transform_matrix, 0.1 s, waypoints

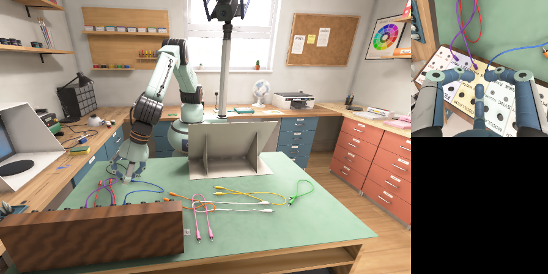R 586 -269 969, 8 -40 -91, 32 88 -36, 20, tips 0 -18 132, 15 9 132, -16 9 132. Base. Camera 1141 -69 1339, -92 12 -38, 13 99 1
matrix: -0.945 0.317 0.080 0.586 0.261 0.879 -0.400 -0.269 -0.197 -0.357 -0.913 0.969; gripper: 0.020; thumb: 0.000 -0.018 0.132; index: 0.015 0.009 0.132; middle: -0.016 0.009 0.132
base: 0.000 0.000 0.000

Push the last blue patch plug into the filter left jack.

matrix: -0.997 -0.082 0.010 0.537 -0.078 0.904 -0.421 -0.263 0.026 -0.420 -0.907 0.962; index: 0.015 0.009 0.133
